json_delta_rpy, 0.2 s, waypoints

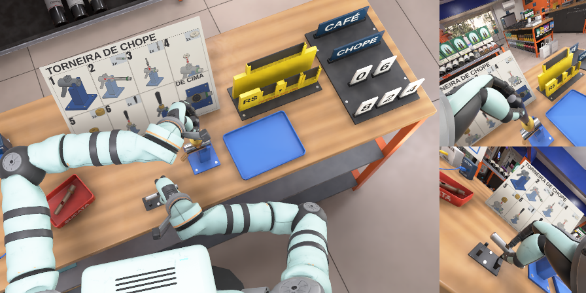R 375 49 923, 17 21 -96, 92 32 23, 3, tips 13 27 104, 13 48 105, 5 37 55. L 489 -50 1119, 9 -41 -91, -98 -22 0, 22, tips 13 -22 104, 18 -56 105, 3 -57 105. Base. Camera 18 -85 2197, 35 -2 -94, -5 -100 0

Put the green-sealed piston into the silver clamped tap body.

{"right": {"position": {"x": 6.4, "y": -24.7, "z": 5.4}, "rotation": {"roll": -0.8, "pitch": -0.1, "yaw": 0.0}, "grip": 0.01, "thumb": {"thumb_x": 1.1, "thumb_y": 10.5, "thumb_z": -3.3}, "index": {"index_x": 1.6, "index_y": -10.2, "index_z": -3.5}, "middle": {"middle_x": 0.0, "middle_y": 0.4, "middle_z": -0.9}}, "left": {"position": {"x": -0.2, "y": -0.3, "z": 0.6}, "rotation": {"roll": 0.1, "pitch": 0.0, "yaw": 0.0}, "grip": 0.09, "thumb": {"thumb_x": 0.6, "thumb_y": -10.9, "thumb_z": -2.8}, "index": {"index_x": -0.4, "index_y": 5.8, "index_z": -1.6}, "middle": {"middle_x": 0.7, "middle_y": 4.7, "middle_z": -1.4}}, "base": {"forward": 0.1, "left": 0.1, "turn_left": 0.0}}
